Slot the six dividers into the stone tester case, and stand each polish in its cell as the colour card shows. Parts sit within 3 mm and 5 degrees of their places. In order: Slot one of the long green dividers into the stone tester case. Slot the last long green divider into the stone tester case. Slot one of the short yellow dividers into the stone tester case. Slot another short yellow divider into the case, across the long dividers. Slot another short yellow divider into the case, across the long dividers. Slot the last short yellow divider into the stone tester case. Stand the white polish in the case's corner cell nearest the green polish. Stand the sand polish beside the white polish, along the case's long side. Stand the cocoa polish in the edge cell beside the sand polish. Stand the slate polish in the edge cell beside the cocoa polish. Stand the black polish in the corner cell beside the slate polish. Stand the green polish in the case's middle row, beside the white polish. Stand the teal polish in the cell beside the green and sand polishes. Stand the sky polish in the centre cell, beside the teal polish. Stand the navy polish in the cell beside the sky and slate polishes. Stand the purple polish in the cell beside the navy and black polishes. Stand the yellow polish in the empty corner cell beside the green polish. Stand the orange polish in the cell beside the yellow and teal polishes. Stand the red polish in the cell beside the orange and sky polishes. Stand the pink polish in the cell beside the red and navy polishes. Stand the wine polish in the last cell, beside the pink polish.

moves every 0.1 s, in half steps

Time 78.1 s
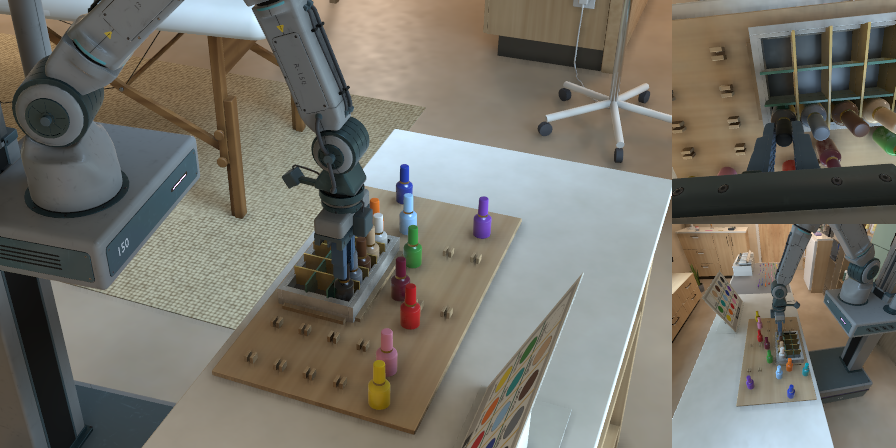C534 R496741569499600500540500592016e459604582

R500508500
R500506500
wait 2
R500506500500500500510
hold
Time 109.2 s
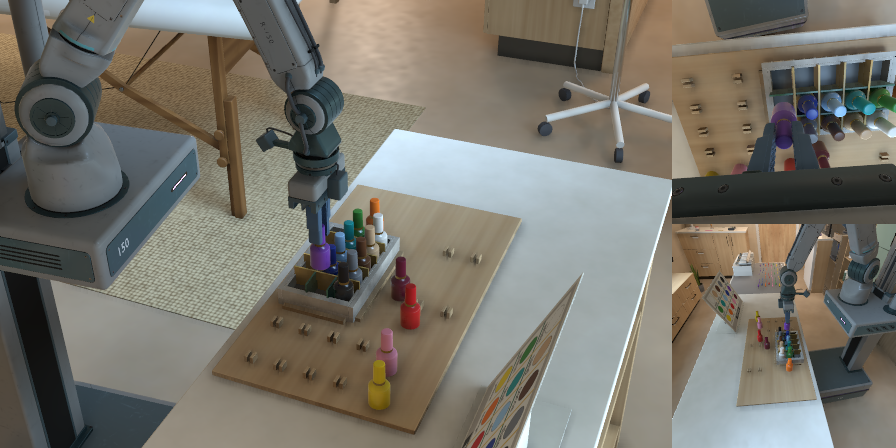C534 R487727573499600500540500592016e446592588

R500522500
hold
hold
hold
hold
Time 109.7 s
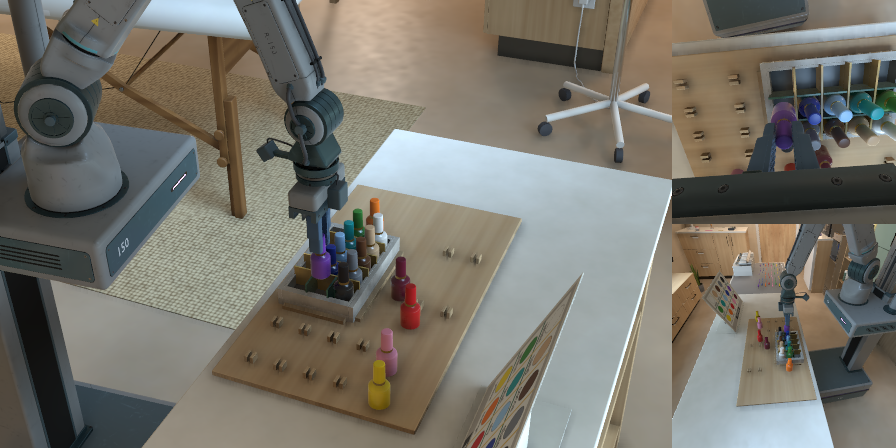C534 R487730573500600500539500592016e448594588

R500508500
R500520500
R500536500
R500546500
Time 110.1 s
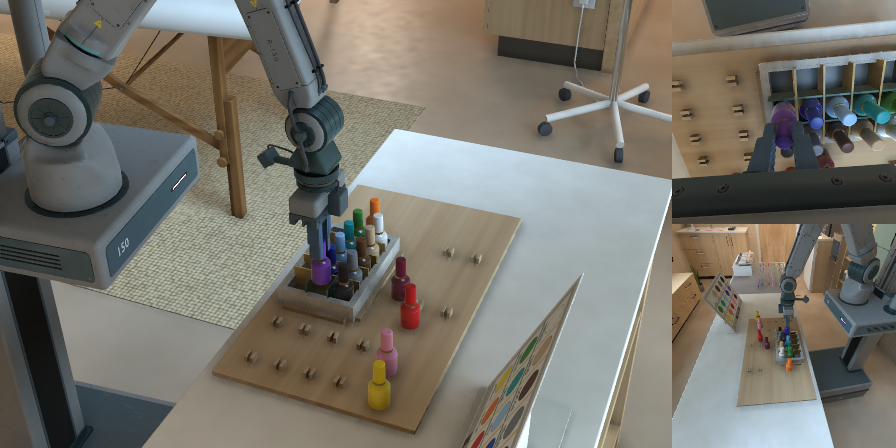C534 R487734573499600500540500592016e451596587

R500544500
R500532500
R500518500
R500510500500500500511
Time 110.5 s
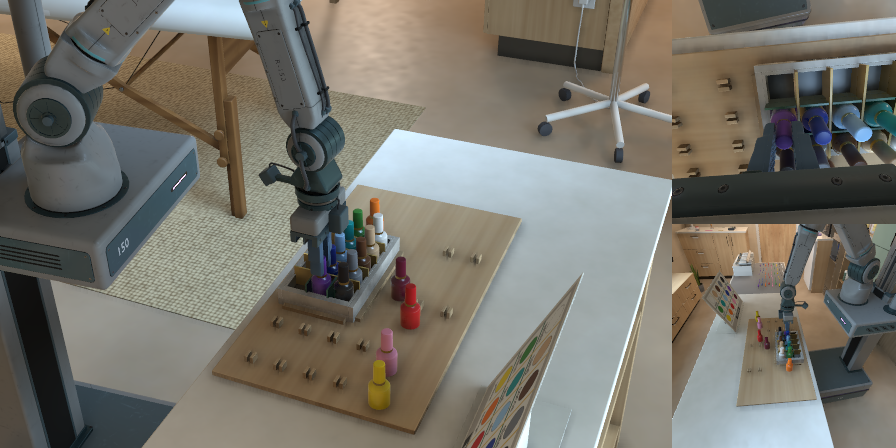C534 R487742573499600500539500592016e456601585

hold
hold
hold
hold
hold
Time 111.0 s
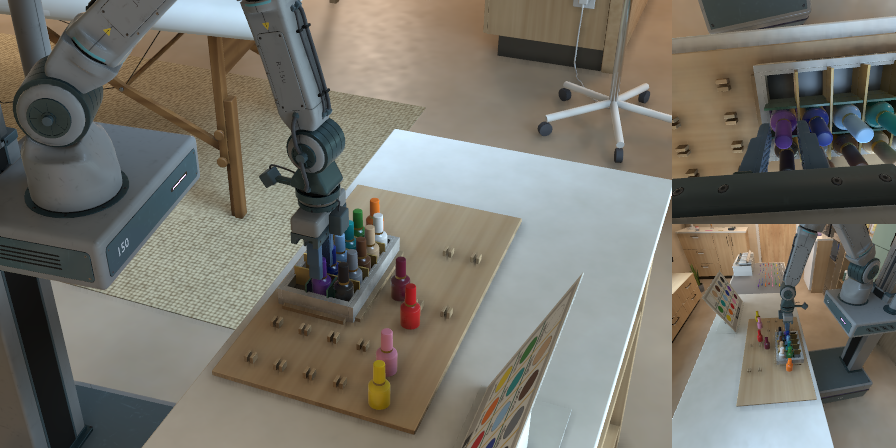C534 R487742573499600500539500592027e457602585

R500484500
R500464497
R502444493e461466520
R505436485500500500505
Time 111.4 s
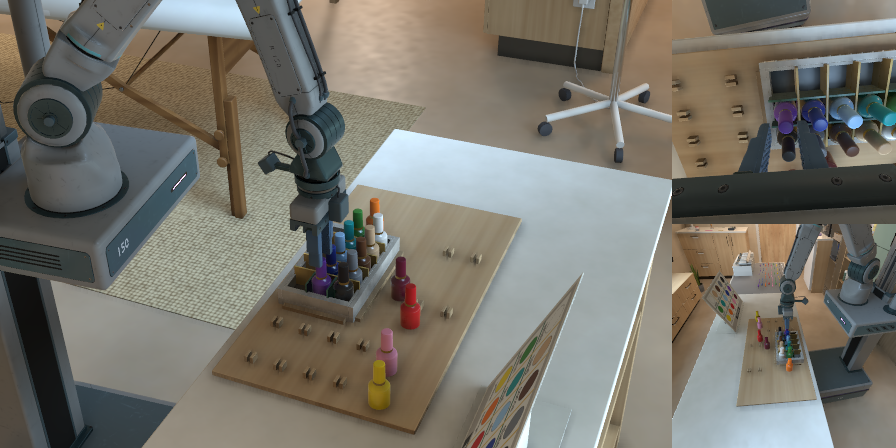C534 R487734572500600500539500592029e452597587

R516452458
R526478425
R535498397
R541506386
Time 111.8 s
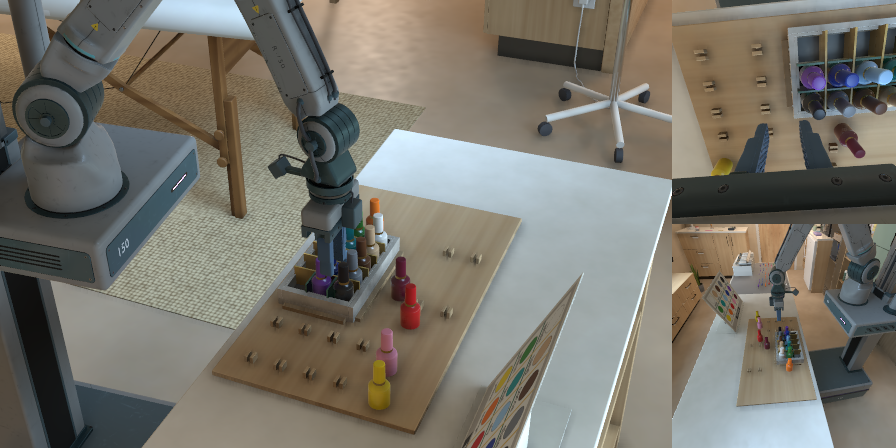C534 R493729556499600501539500592032e450596581

R540508381
R540508381499500499500
R540506381
R540508384
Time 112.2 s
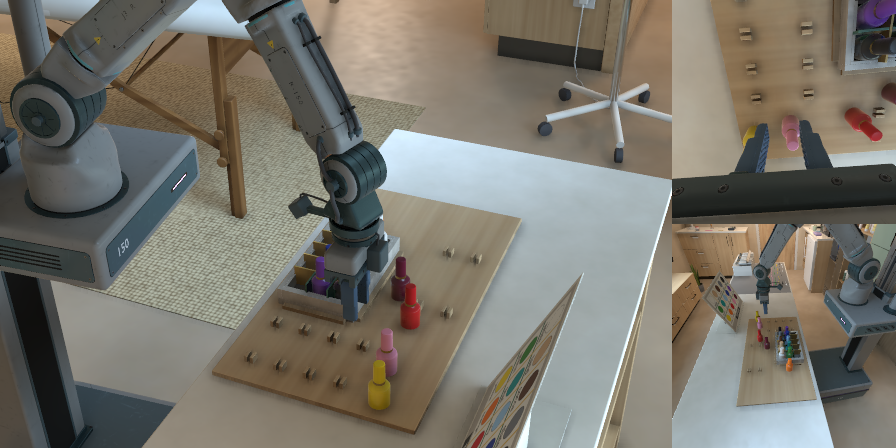C534 R502731531500600500539500592032e456604567

R538512394
R532516411
R521518440
R513518467
